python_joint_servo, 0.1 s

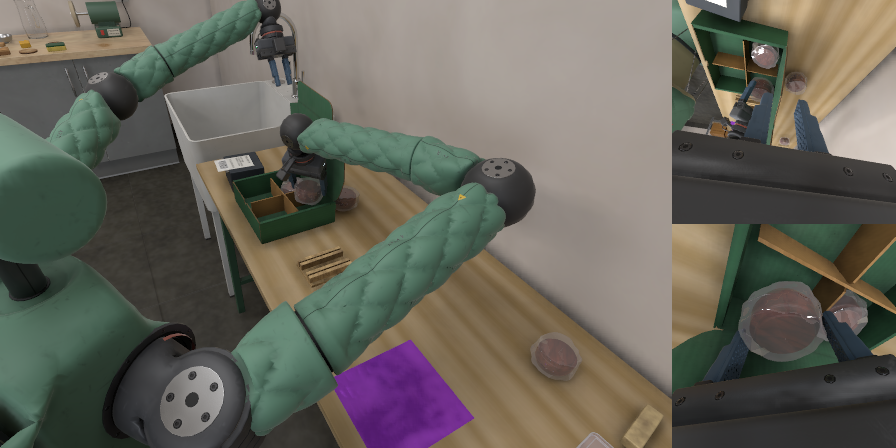R joints 110 33 -103 111 -93 77 -105, 752 -27 98, 31 2 -95, -7 100 0, 82. L joints 106 25 -83 53 122 -109 -88, 946 161 316, -25 -38 -89, 80 -60 3, 26. Torso joints 450. Base. Camera -87 -479 702, 73 32 -61, 42 -91 3
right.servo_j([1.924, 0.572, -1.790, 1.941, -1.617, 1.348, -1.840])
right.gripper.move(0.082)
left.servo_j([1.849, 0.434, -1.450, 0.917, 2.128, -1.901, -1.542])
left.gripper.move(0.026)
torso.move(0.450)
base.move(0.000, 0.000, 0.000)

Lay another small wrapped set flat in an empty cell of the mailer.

right.servo_j([1.890, 0.571, -1.807, 1.953, -1.660, 1.327, -1.819])
right.gripper.move(0.075)
